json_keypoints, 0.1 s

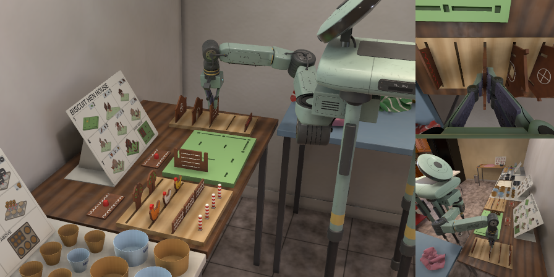R 674 -261 100, 1 -18 -98, 100 4 0, 6. Base. Camera 57 1610 926, 29 -85 -45, -95 -33 1
{"arm": {"points": [673.2, -239.9, 218.3, 661.0, -261.7, 100.2, 687.0, -260.6, 100.2]}, "base": [0.0, 0.0, 0.000]}

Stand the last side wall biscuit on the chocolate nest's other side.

{"arm": {"points": [666.0, -212.1, 239.3, 653.5, -234.2, 121.2, 681.3, -232.3, 121.2]}, "base": [-0.1, 0.0, 0.000]}
